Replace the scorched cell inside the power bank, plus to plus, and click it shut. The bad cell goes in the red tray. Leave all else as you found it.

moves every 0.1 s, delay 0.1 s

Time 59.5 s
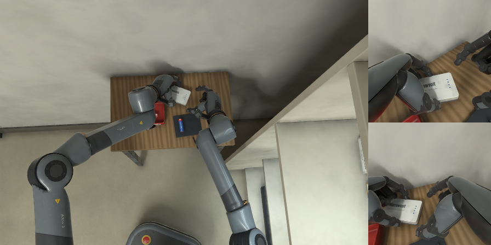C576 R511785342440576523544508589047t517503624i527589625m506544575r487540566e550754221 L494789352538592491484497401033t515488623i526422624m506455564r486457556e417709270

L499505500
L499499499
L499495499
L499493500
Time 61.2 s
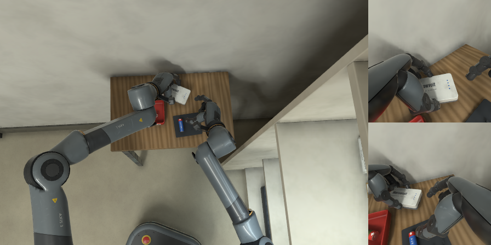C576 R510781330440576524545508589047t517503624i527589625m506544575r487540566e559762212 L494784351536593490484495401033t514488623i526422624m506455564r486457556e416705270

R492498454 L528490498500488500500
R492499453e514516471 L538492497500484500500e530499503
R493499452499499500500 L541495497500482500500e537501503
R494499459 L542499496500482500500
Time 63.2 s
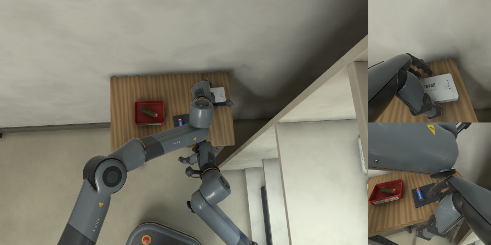C576 R505779297439576523544508589047t517503624i527589625m506544575r487540566e568774191 L528789350536593509534496406048t516498623i527410625m506457570r487460562e450714269

Lt501498500
Lm500500502
L500494500
L500483499
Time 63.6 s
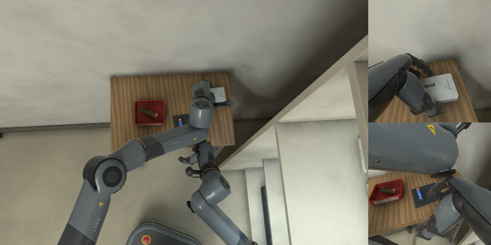C576 R505779297439576523544508589047t517503624i527589625m506544575r487540566e568774191 L528789350536593509534496406044t517495623i527412625m506457574r487460566e450714269

L498475492
L495474482
L492475473e477470501
L491476466e475469499
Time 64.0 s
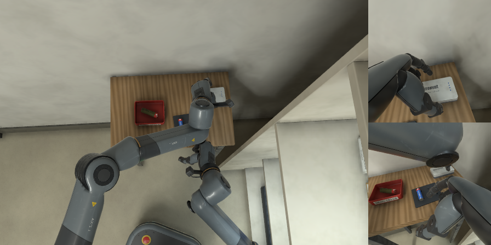C576 R505779297439576523544508589047t517503624i527589625m506544575r487540566e568774191 L527780346536593509534496406044t517495623i527412625m506457575r487460566e445707270

L490477463e475473498
L490478462e476475496
L492482470e482481496
L496492485e492491498
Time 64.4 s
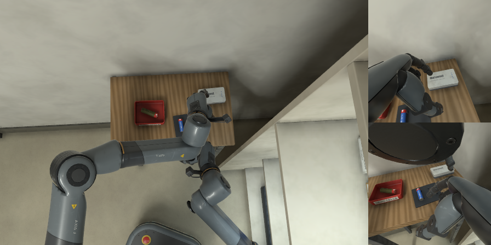C576 R505779297439576523544508589047t517503624i527589625m506544575r487540566e568774191 L523769331537593510534497406044t517495623i527412625m506457575r487460566e434695269

hold
hold
hold
hold
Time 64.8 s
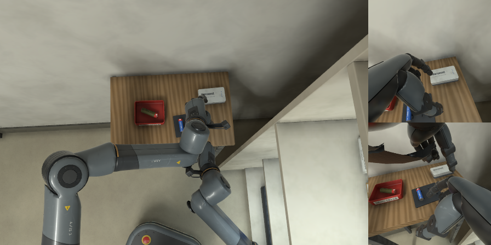C576 R505779297439576523544508589047t517503624i527589625m506544575r487540566e568774191 L522767327536593509534496406044t517495623i527412625m506457575r487460566e432692268

hold
L500499499
hold
hold
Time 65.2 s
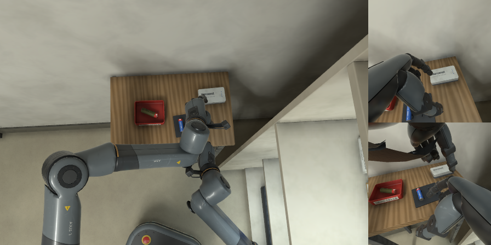C576 R505779297439576523544508589047t517503624i527589625m506544575r487540566e568774191 L522767327536593509534496406044t517495623i527412625m506457575r487460566e432692268

hold
hold
hold
hold
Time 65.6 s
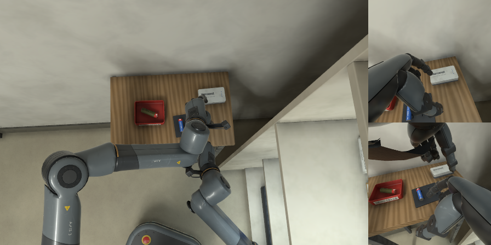C576 R505779297439576523544508589047t517503624i527589625m506544575r487540566e568774191 L522767327536593509534496406044t517495623i527412625m506457575r487460566e432692268

hold
hold
hold
hold
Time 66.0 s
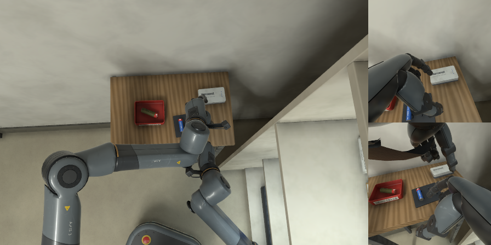C576 R505779297439576523544508589047t517503624i527589625m506544575r487540566e568774191 L522767327536593509534496406044t517495623i527412625m506457575r487460566e432692268

done
